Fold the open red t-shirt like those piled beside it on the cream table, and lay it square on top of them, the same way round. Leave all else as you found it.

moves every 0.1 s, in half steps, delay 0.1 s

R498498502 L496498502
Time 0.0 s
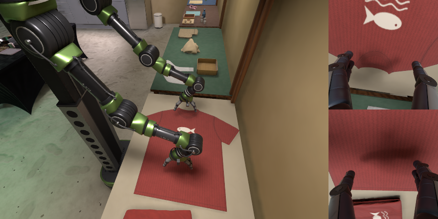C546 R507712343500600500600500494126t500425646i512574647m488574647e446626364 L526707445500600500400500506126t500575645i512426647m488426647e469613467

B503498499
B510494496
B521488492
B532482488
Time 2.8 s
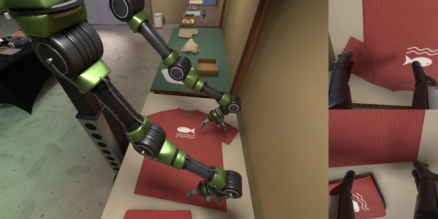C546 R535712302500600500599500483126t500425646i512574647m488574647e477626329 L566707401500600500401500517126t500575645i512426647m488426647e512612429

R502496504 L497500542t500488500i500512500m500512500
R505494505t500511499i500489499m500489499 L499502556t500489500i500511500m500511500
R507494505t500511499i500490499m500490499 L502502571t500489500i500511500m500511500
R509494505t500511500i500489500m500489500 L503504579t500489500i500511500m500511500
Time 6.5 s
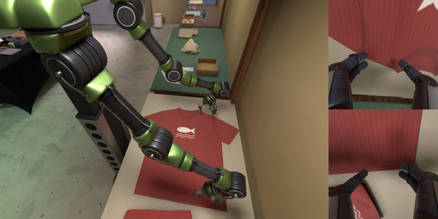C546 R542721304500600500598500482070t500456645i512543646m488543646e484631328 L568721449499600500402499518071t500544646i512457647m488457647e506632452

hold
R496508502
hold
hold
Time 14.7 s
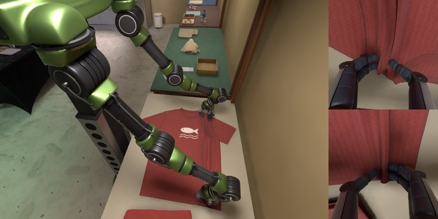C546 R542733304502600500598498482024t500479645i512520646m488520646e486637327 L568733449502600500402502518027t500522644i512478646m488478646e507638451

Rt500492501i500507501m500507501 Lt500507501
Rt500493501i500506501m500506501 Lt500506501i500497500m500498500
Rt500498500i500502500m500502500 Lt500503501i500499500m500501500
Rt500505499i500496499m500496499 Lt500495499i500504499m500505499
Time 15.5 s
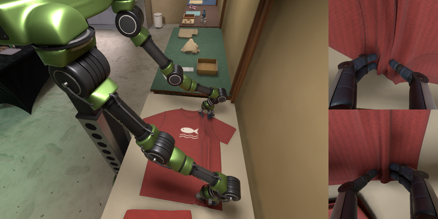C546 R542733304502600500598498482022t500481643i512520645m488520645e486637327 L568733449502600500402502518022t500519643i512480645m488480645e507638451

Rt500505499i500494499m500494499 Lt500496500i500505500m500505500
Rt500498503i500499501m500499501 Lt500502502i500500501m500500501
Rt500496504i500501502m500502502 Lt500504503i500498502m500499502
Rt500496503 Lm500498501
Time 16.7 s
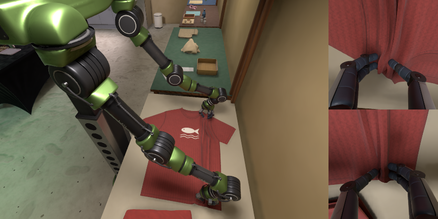C546 R542733304502600500598498482021t500480645i512518646m488519646e486637327 L568733449502600500402502518023t500520645i512480646m488481647e507638451

Rt500511496i500491497m500491497 Lt500490497i500508497m500508497
Rt500506498i500494499m500494499
Rt500501500i500498500m500498500 Lt500497499i500503500m500503499
Rt500499501m500500501 Lt500499500m500502500
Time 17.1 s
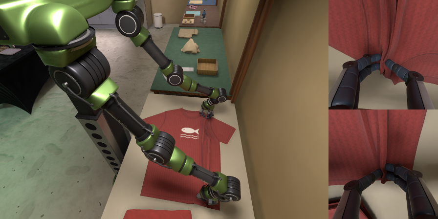C546 R542734304502600500598498482004t500490642i512511644m488511644e486637327 L568733449502600500402502518008t500512643i512487644m488487645e507638451

Lt500497500i500502500m500503500
Rt500501500i500498500m500499500 Lt500495498i500504499m500505499
Rt500506498i500494499m500495499 Lt500489495i500509497m500510497
Rt500511495i500491497m500491497 Lt500486493i500512495m500512495
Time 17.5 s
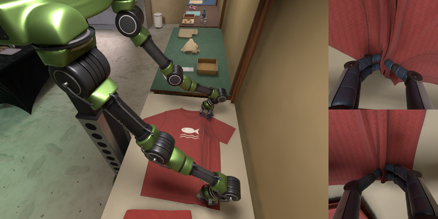C546 R542733304502600500598498482005t500489643i512511645m488511645e486637327 L568733449502600500402502518005t500510643i512488645m488488645e507638451

Rt500516492i500487495m500487495 Lt500485493i500513495m500513495
Rt500516492i500487494m500487494 Lm500513495
Lt500486493
Lt500486493i500513494m500514494
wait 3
R498492500498500498500 L498492500498500498500
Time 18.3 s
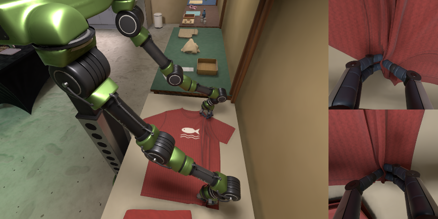C546 R542733304502600500598498482000t500492642i512508644m488509644e486637327 L568733449502600500402502518000t500507642i512491645m488491645e507638451

R498482500499500494500 L498482502498500496500
R498468500497500488500 L498468502497500490500
R498454500498500484500 L500454502498500484500
R496446500496500479500 L498448502496500479500t500486493
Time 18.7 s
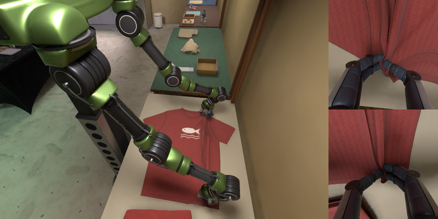C546 R543731304505600499598495482000t500492642i512508644m488509644e483640329 L568731449505600499402505518000t500507642i512491645m488491645e504640452

R496444500497500477500 L498444502497500477500
R498446500495500477500 L498446502495500477500
R500448500495500477500 L500448502495500475500
R502450500495500475500 L502450502495500475500
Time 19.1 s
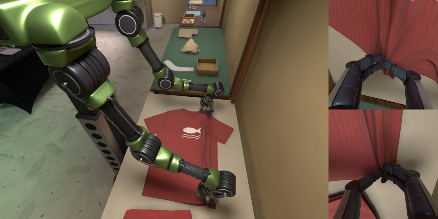C546 R542723304517599497597483482000t500492642i512508644m488509644e472646332 L569723449517599497403517518000t500506641i512491645m488491645e493646453

R502450498495500473500 L502450502495500475500
R502450498495500473500 L502452502495500473500
R502452498495500473500 L502452502495500473500
R502454498495500473500 L502454502495500471500
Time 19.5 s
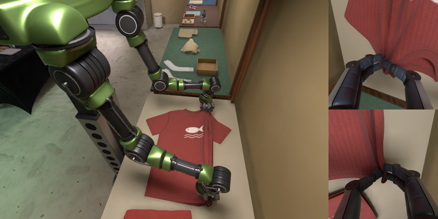C546 R543715304530595495594470483000t500492642i512508644m488509644e464650335 L570715449530595495406530517000t500506641i512491645m488491645e484650454

R502456498495500471500 L504456500493500471500
R504458498494500469500 L504458500493500471500
R502462500493500471500 L506460501493500471500t500486493
R502468500495500475500 L504468500495500475500
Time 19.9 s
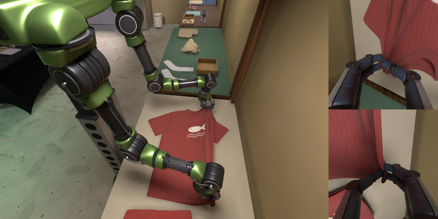C546 R545708303544589492588455484000t500493642i512508644m488509645e456652337 L571708449544590492412545516000t500506641i512491645m488491645e476652454

R502474500496500479500 L502476500496500479500
L502484500
hold
L500496502
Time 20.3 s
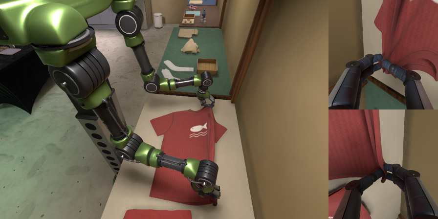C546 R545705303553584491583446485000t500493642i512508644m488509645e451653339 L571705449553584490417554515000t500506641i512490645m488491645e471653455

hold
R498498500
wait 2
R498498500
hold
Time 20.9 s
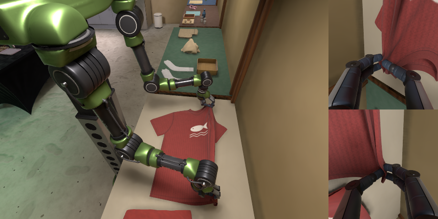C546 R545704303553584491583446485000t500493642i512508644m488509645e450653340 L572704449553584490417554515000t500506641i512490645m488491645e470653455

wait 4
R498492500498500496500 L498492502498500496500
R498482502497500492500 L498482502499500492500
R500470502498500486500 L500470502498500486500
R502456502496500481500 L500458502496500481500
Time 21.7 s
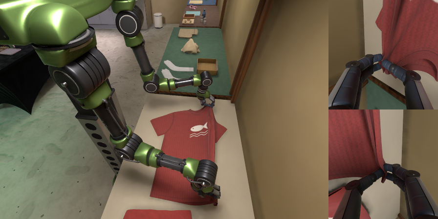C546 R545704303554583490582445485000t500493642i512508644m488509645e450653340 L572704449554583490418555515000t500506641i512490645m488491645e469653455

R502448502497500477500 L502448502497500477500
R504440502495500475500 L505440505495500475500
R508436503495500475500 L508436503495500475500
R510434503495500475500m500486494 L510434503495500473500
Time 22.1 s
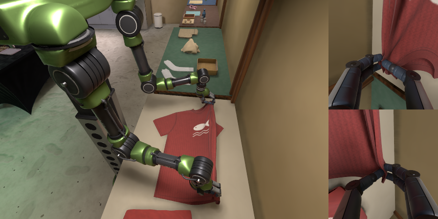C546 R546697304563577489576436486000t500493642i512508644m488509645e446654341 L572697450563577489424564514000t500505641i512490645m488491645e465654455

R510434501495500475500 L510434501495500475500
R512434501495500475500i500487495 L510434503495500475500i500514494
R512434501495500475500 L512432503495500475500
R514432502495500475500 L514432504495500475500
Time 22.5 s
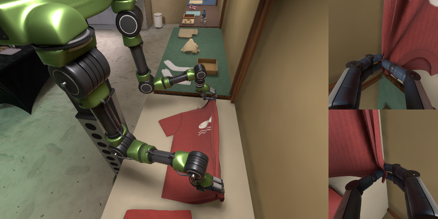C546 R548686304572568487567426488000t500493642i512508644m488510645e442654343 L574686450573568487433574512000t500505641i512490645m488491645e461655455

R514430502495500477500i500487494 L516432502497500477500
R516430502497500477500t500515493 L516432502497500477500
R518430502496500479500 L518430500496500479500
R520432500496500479500 L520430500496500479500m500514493
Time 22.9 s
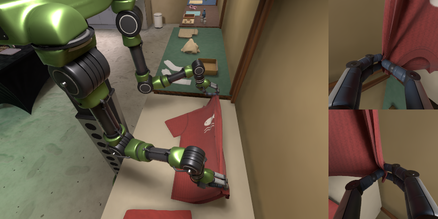C546 R551676304580558485557418490000t500493642i512508645m488509645e441655344 L577676450580558485443582510000t500505641i512490645m488491645e460655455

R522430501496500479500t500515492m500485494 L524430501496500479500
R524430499496500479500 L524430501496500481500
R524432499496500481500 L526432501496500481500
R524436499496500483500m500485493 L524436501496500483500
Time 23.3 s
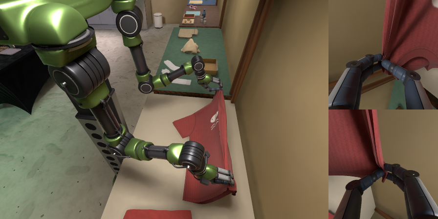C546 R555665304586549484548413491000t500493642i512508645m488509645e441655343 L581665450586549485452587509000t500505641i512490645m488491645e461655455

R522448501497500488500i500486494 L522448501497500488500
R516460500499500490500 L516460500499500490500
R510474501 L508474499499500494500
Rt500516492
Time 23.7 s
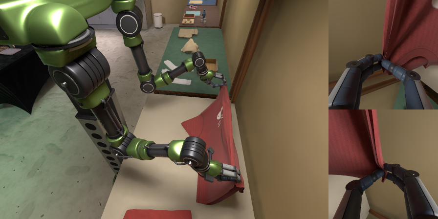C546 R559656304589542484541409492000t500493642i512508645m488509646e444654342 L585656450589542484458591507000t500505641i512490645m488491645e465654455

L500492500
hold
Ri500486493
hold
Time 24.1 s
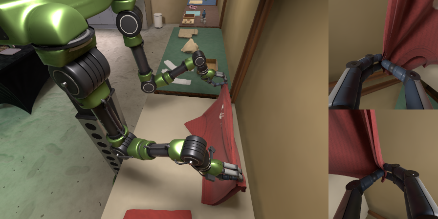C546 R559655304590541484540409492000t500493642i512508645m488509646e445654342 L586655450590541484460591507000t500505641i512490645m488491645e465654455

hold
hold
hold
hold
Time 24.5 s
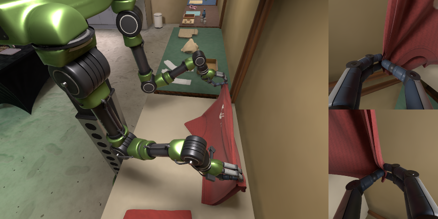C546 R559655304590541484540409492000t500493642i512508645m488509646e445654342 L586655450590541484460591507000t500505641i512490645m488491645e465654455

hold
hold
hold
hold
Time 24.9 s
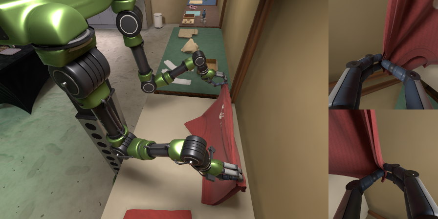C546 R559655304590541484540409492000t500493642i512508645m488509646e445654342 L586655450590541484460591507000t500505641i512490645m488491645e465654455

hold
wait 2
R500492500498500498500 L500492502500500498500
R502486500498500496500 L502486502500500496500
R508476499499500494500 L508476501499500494500
